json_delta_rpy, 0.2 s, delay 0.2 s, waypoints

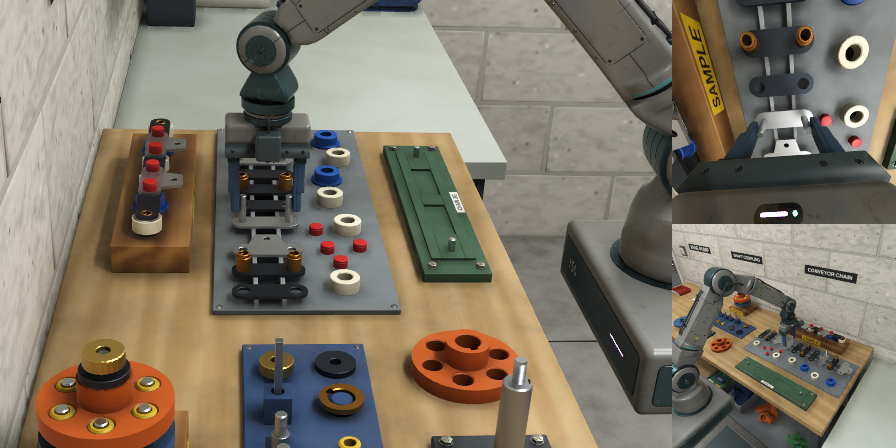R 595 -120 44, 0 0 -100, -100 -1 0, 72. Base. Camera 643 1260 698, -9 -89 -44, -100 8 5

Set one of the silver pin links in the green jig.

{"arm": {"position": {"x": -50.4, "y": -4.6, "z": 22.9}, "rotation": {"roll": 0.2, "pitch": 0.4, "yaw": 19.9}, "grip": 0.57}, "base": {"forward": -0.1, "left": 0.0, "turn_left": 0.0}}
